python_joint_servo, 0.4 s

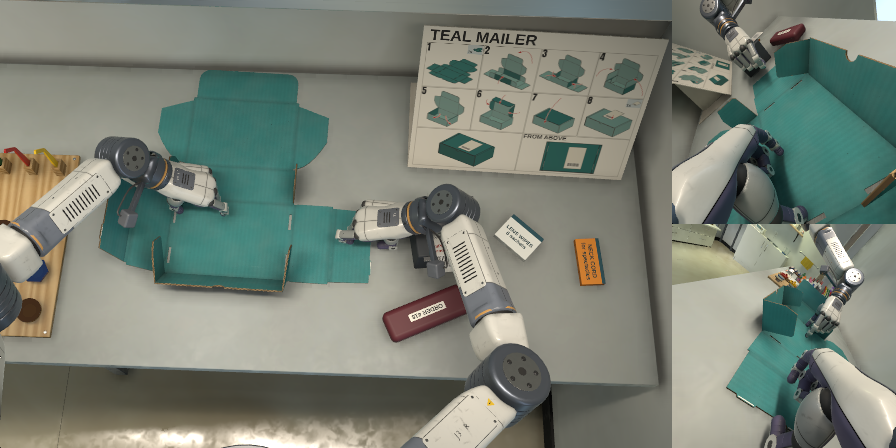R joints 52 46 -65 63 120 -69 -91, 560 -254 844, 1 21 -98, 3 98 21, 28, tips 17 17 106, 16 76 107, 6 43 74, -10 40 66, -22 39 60. L joints 67 19 -85 50 112 -59 -74, 619 60 836, 0 0 -100, 3 100 0, 47, tips 16 -4 123, 15 -89 124, 6 -44 74, -10 -40 66, -21 -39 60. Torso joints 743. Base. Camera 104 -216 2201, 34 1 -94, 4 -100 0
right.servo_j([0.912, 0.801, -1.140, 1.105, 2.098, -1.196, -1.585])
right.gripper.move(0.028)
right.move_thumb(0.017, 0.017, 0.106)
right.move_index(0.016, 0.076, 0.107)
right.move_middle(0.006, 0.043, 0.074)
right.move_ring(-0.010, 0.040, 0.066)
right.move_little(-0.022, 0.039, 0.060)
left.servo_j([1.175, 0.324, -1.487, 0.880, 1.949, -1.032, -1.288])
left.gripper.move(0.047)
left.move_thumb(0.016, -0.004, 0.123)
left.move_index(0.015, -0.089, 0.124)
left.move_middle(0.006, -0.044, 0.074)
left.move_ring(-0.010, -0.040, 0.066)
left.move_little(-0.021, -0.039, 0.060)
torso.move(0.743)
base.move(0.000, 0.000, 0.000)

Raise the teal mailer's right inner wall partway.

right.servo_j([0.908, 0.766, -1.141, 1.046, 2.093, -1.202, -1.611])
right.move_thumb(0.016, 0.017, 0.106)
right.move_little(-0.021, 0.039, 0.060)
left.servo_j([1.145, 0.291, -1.481, 0.804, 1.962, -1.037, -1.344])
left.gripper.move(0.032)
left.move_thumb(0.014, -0.016, 0.123)
left.move_index(0.014, -0.087, 0.125)
left.move_middle(0.006, -0.043, 0.074)
torso.move(0.742)
